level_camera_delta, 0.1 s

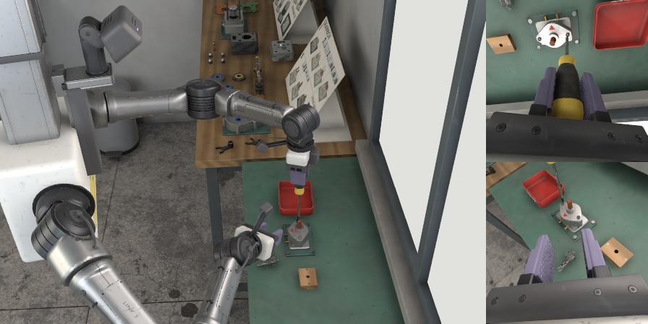R 26 1125 1119, 49 42 76, 84 0 -54, 36. L 112 1068 1277, 0 100 0, 30 0 96, 29. Base. Camera 1280, -2 62 78, 100 4 0

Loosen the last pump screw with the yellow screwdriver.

R500500500 L499499500500558500471 B500500500
